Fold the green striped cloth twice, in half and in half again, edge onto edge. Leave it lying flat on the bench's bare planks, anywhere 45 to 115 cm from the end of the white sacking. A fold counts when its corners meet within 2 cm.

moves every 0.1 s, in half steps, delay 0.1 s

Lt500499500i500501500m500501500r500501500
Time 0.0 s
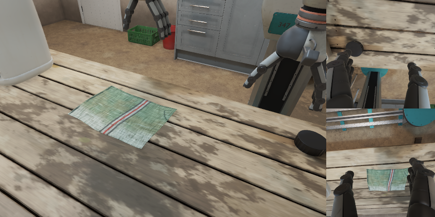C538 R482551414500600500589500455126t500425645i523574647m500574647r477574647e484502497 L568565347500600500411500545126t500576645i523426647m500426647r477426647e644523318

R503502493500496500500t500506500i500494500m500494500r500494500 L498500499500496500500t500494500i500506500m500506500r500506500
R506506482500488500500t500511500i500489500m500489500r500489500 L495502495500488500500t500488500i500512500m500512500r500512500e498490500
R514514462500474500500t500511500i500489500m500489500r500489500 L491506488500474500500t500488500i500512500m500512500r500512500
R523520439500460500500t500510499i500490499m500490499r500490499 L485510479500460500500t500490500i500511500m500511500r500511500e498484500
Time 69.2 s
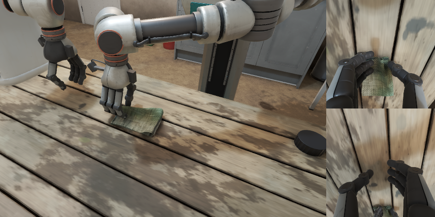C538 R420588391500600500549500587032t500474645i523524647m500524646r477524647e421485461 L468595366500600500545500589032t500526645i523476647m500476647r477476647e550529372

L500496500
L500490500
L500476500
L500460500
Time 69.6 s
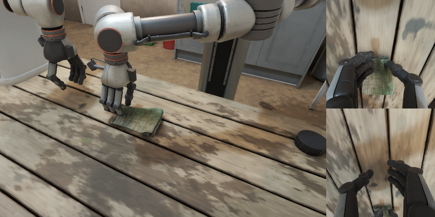C538 R420588391500600500549500587032t500474645i523524647m500524646r477524647e421485461 L468593366500600500545500589032t500526645i523476647m500476647r477476647e550528372

L502446500
L504434499
L509428496
L518430490
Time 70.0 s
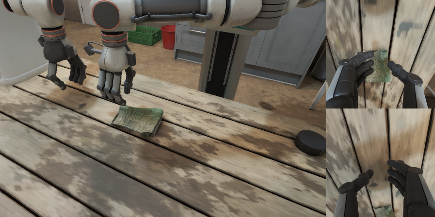C538 R420588391500600500549500587032t500474645i523524647m500524646r477524647e421485461 L468580366500600500545500589032t500526645i523476647m500476647r477476647e551522371

L529434485
L537440481
L537452481
L528470487
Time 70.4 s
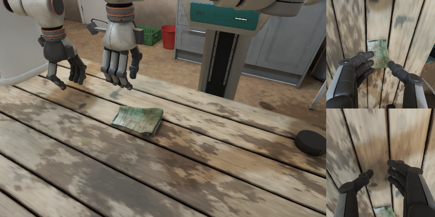C538 R420588391500600500549500587032t500474645i523524647m500524646r477524647e421485461 L475566363500600499545501589032t500526645i523476647m500476647r477476647e557514365

L515486493
L505496497
hold
hold
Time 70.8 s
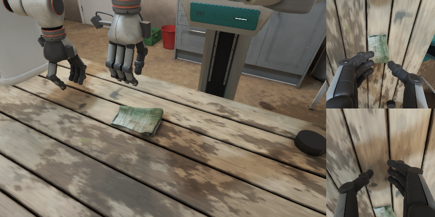C538 R420588391500600500549500587032t500474645i523524647m500524646r477524647e421485461 L478563362500600500545500589032t500526645i523476647m500476647r477476647e561512363

hold
hold
hold
hold
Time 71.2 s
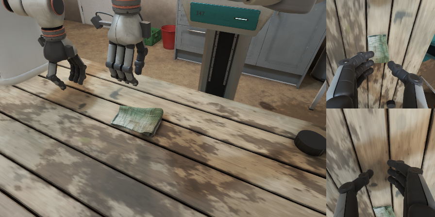C538 R420588391500600500549500587032t500474645i523524647m500524646r477524647e421485461 L478563362500600500545500589032t500526645i523476647m500476647r477476647e561512363

hold
hold
hold
hold
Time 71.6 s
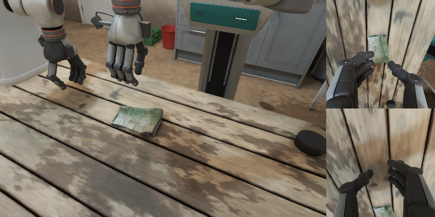C538 R420588391500600500549500587032t500474645i523524647m500524646r477524647e421485461 L478563362500600500545500589032t500526645i523476647m500476647r477476647e561512363

hold
hold
hold
hold
